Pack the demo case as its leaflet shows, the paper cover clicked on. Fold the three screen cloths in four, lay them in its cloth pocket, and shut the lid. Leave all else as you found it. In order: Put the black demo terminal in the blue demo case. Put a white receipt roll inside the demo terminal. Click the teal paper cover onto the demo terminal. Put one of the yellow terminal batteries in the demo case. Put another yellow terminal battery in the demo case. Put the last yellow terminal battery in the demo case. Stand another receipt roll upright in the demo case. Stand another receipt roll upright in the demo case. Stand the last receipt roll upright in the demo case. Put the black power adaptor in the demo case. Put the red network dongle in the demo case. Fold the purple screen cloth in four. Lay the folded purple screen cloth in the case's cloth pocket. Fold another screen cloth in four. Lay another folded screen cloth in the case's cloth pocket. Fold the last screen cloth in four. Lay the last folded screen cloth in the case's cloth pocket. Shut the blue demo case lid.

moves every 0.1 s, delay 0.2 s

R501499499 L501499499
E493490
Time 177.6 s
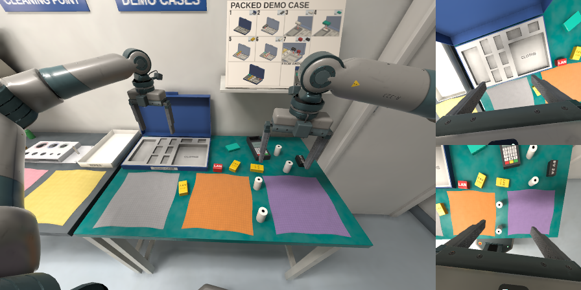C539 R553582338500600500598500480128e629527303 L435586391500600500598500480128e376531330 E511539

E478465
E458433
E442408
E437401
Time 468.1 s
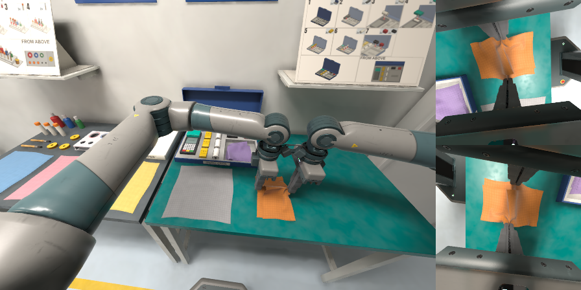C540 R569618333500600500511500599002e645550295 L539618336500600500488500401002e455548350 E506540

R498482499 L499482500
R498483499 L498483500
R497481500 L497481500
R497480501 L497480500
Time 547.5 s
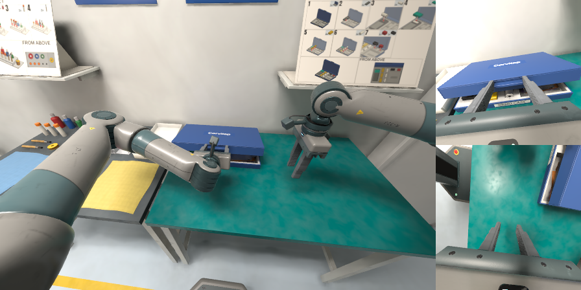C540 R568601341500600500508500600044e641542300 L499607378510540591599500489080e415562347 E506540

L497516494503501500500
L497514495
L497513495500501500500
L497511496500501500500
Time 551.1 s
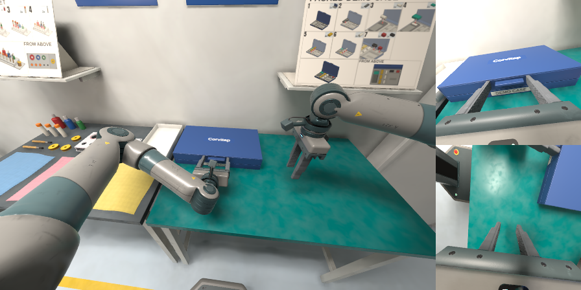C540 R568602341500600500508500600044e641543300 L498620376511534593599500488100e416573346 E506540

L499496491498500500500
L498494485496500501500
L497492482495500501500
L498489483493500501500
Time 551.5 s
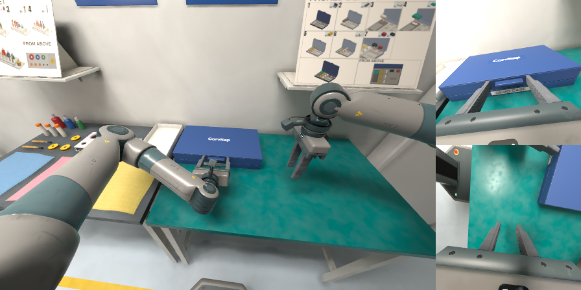C540 R568602341500600500508500600044e641543300 L498618373511536593599500488100e417572346 E506540

L497485485488500501500e497483501
L497481486484500502500e493475502
L497478486482500502500e491471502
L497477486481500502500e490472501
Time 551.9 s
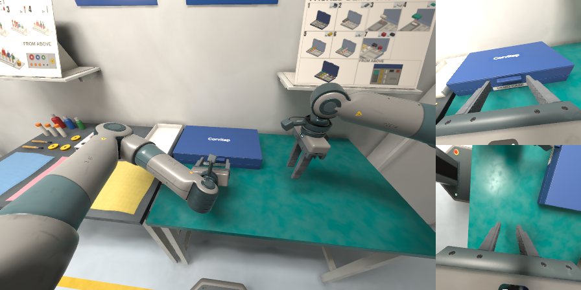C540 R568602341500600500508500600044e641543300 L497614367510549587599500488100e416567347 E506540

L497476486481500502500e490467501
L497475486481500502500e492458501
Re499501501 L497475485481500502500e492454499
L497478487483499502500e492462498
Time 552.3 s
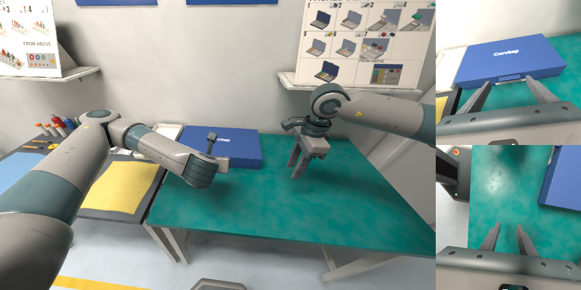C540 R568601341500600500508500600044e641542300 L496605363509568573599500488100e413554347 E506540

L498486491489499501500
hold
hold
hold
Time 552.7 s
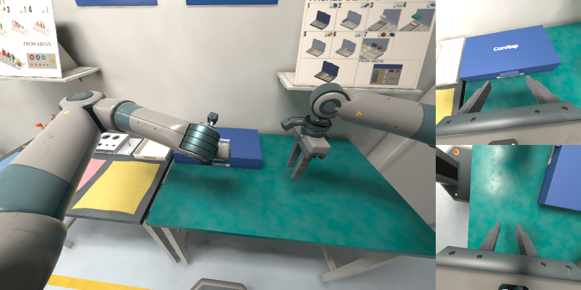C540 R568602341500600500508500600044e641543300 L496600359507578562599500489100e412545347 E506540

hold
hold
hold
hold
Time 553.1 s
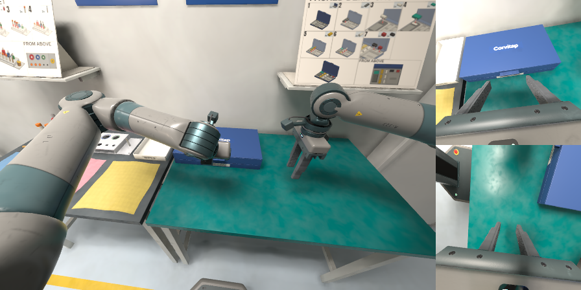C540 R568602341500600500508500600044e641543300 L496600359507578562599500489100e412545347 E506540

hold
L499499499
hold
hold
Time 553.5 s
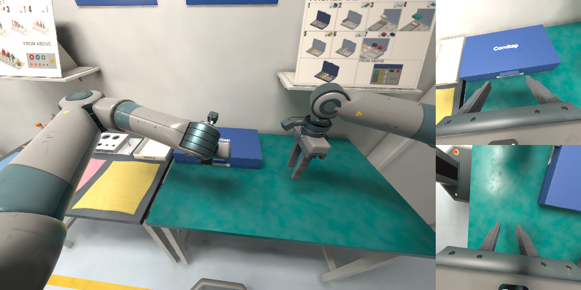C540 R568602341500600500508500600044e641543300 L496600359507578562599500489100e412545347 E506540

done
